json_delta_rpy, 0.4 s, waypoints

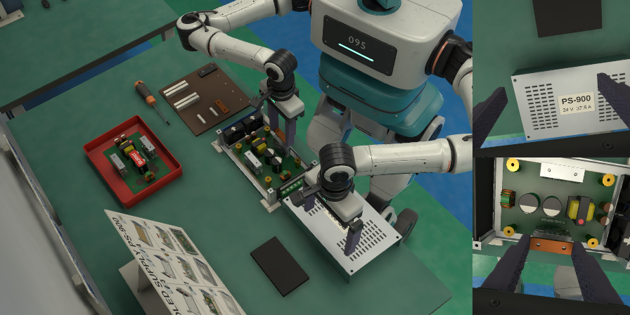R 330 -91 98, 0 0 -100, -26 -97 0, 59. L 519 191 168, 0 0 -100, -25 -97 0, 128. Base. Camera 1035 475 1267, -40 -43 -81, -65 75 -8

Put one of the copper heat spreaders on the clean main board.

{"right": {"position": {"x": -0.5, "y": -0.9, "z": -18.4}, "grip": 0.38}}
